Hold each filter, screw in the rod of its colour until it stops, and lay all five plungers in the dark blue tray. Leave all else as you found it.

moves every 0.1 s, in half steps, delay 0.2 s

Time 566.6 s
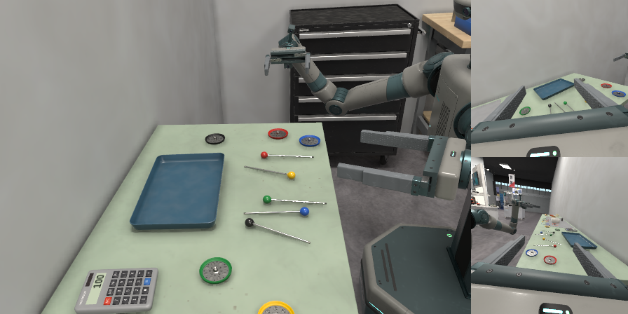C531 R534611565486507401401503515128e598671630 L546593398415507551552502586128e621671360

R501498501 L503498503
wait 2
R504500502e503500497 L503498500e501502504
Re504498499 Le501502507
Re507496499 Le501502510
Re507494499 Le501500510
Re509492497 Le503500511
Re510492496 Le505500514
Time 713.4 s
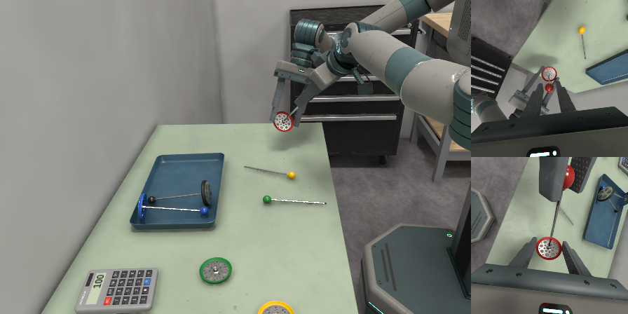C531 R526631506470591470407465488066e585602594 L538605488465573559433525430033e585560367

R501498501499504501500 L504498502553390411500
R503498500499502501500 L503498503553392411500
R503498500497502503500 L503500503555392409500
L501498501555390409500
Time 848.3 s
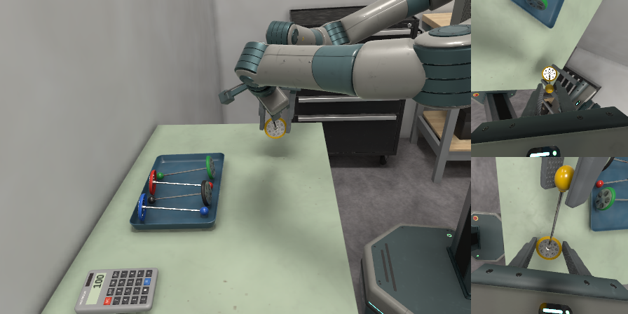C531 R519631497490599488403493525066e573587571 L515606475514570570439451562033e573546376

L504498502479392393500
R503498500500502503500 L503498500480394395500
L503498500480394395500
R504498502 L501498501480394395500e490458515
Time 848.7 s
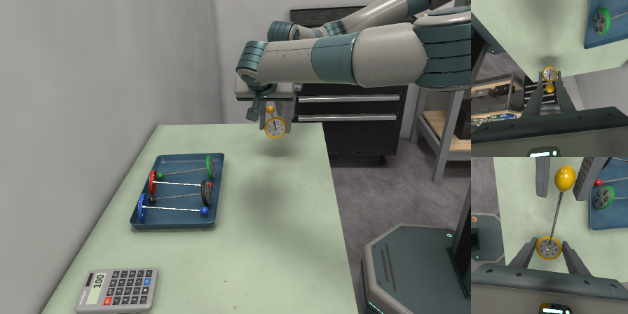C531 R518631497489599489404492526066e573587571 L515606475513571570401508511033e572540377

L503498503481402405500
L503498503486434436500
hold
hold
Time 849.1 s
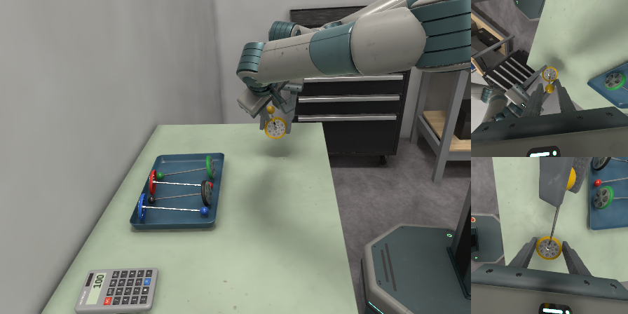C531 R519631497488599489404491527066e574587572 L515606475513570570435559453033e571533378

L503496500500498497500
hold
hold
L503498503500500500467
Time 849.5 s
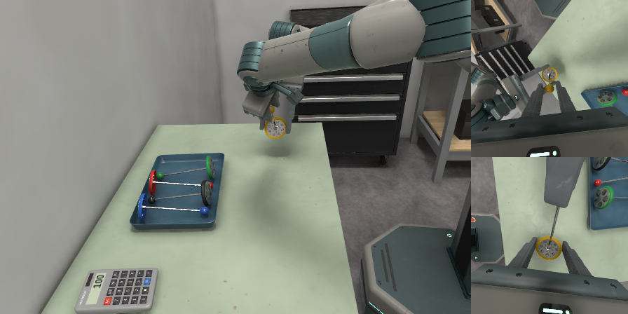C531 R519631497488599489404492527066e574587572 L515606475513571570451566442033e571531379

hold
hold
hold
L504498502500502503500
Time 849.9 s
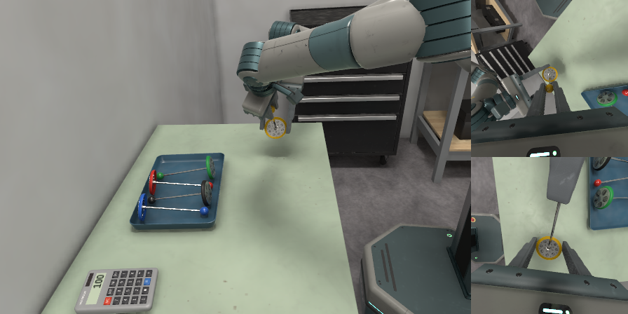C531 R519631497488599489404491527066e574587572 L515606475513570570452566443020e571532379

L504498502505526526500
L504498502511560558500
L503498503516588587500
R501496501499498499500 L503498503519602601500
L503498503520606605500
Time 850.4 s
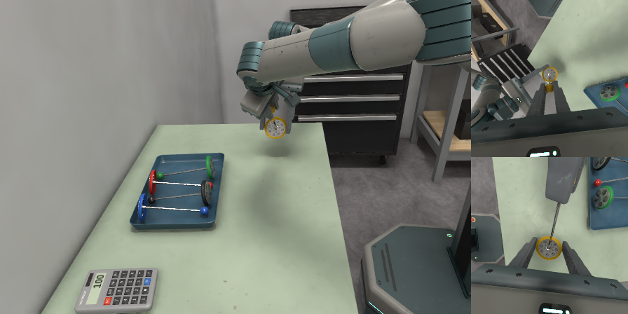C531 R519631497488599489404491527066e574588572 L515606475514570570437560451020e571533379

R503496500500498497500 L503498503521606607500
R503498500500498497500 L504498502523608605500
L504498502523608605500
R504498502499498499500 L503498503521608607500
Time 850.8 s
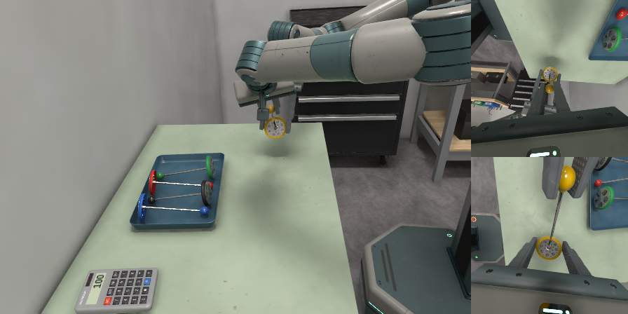C531 R519631497489599489404492526066e573587572 L515606475514571569401512508020e572540377

R503496503499498499500 L503498503521606607500e497528503
L503498503521606607500
R504496502499498499500 L503498503523606605500
R503498500500498497500 L503496503521606607500
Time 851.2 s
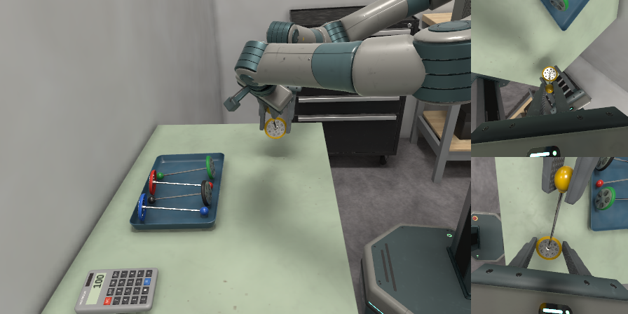C531 R519632497490599489403493525066e573587571 L515606475514571569436453561020e572546377

R503498500 L503496503523608605500
R503498500497498497500 L503496503523608605500
R504498502499498499500 L503498503523608605500
R503498503499498499500 L503498503523608605500e501530504
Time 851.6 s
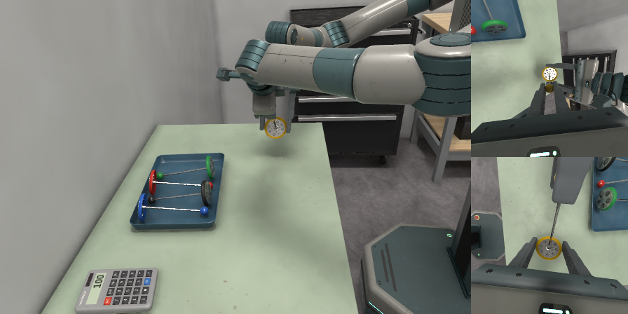C531 R519631497492599489403495524066e573587571 L515606475513571569518430569020e573550376

R501498501499498499500 L503498503521608604500
R503498500499498499500 L504496502521608604500
R503500500499498499500 L504498502521608604500
R503498503499498499500 L504498502521608604500
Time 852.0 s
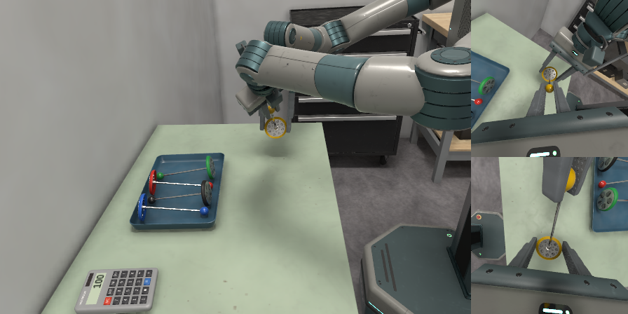C531 R519631497493599488403496523066e573586571 L515606475513571569587458527020e574555376

R503498503500498497500 L503498503520610605500e496524510
L503498503520608605500
R503498503500498497500 L503498503520608605500
L504496502520606605500
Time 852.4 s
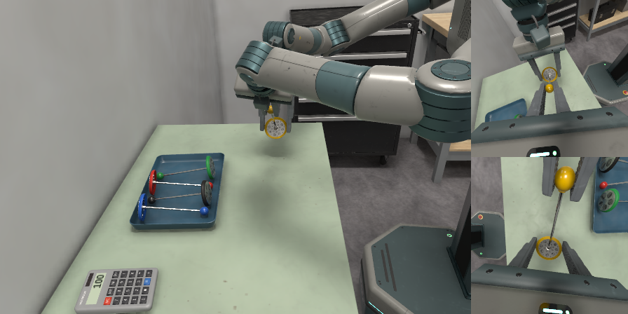C531 R519631497495599487402498522066e573586571 L515606475513571570592517465020e574560377

R501496501499498499500 L504496502519606604500
L504496502520604602500
L503498500519604601500e494520511
R503498503500500500500 L501498501518584583500
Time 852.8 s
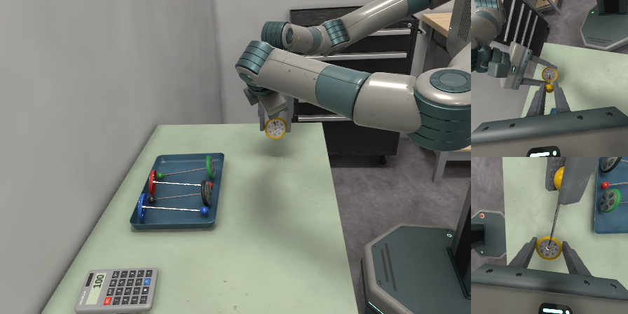C531 R519631497496599487402498520066e573585570 L515606475513571569530564429020e575564377

L504498502510554551500
R504498502
L504496502
hold
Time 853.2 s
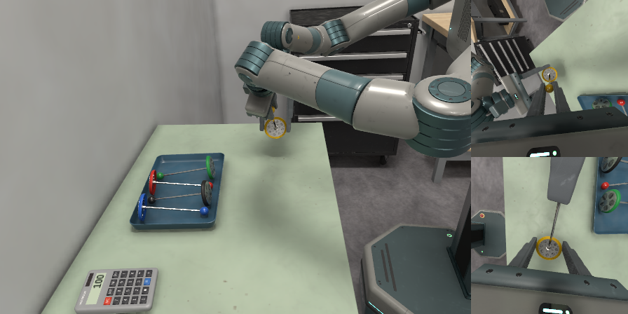C531 R519631497496599487402499520066e573585570 L515606475513570570461568438020e575567378

hold
L501498501500500500513
hold
hold
